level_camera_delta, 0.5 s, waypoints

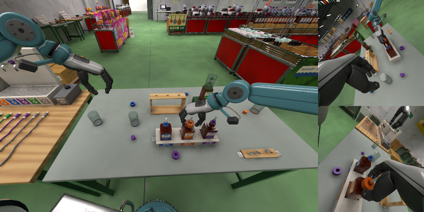R 146 399 295, 1 100 0, -94 1 33, 41, tips 15 19 124, 23 75 125, 6 75 125. L -227 249 338, 0 100 -1, -92 0 -39, 26, tips 15 -26 125, 23 -67 125, 6 -67 125. Base. Head 12 45. Camera 1341, 0 70 71, 100 0 0

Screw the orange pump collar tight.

R499500499500408500499t500500500i500500500m500499500 L500500500500500500501t500500500i501500500m500500500 B500500500
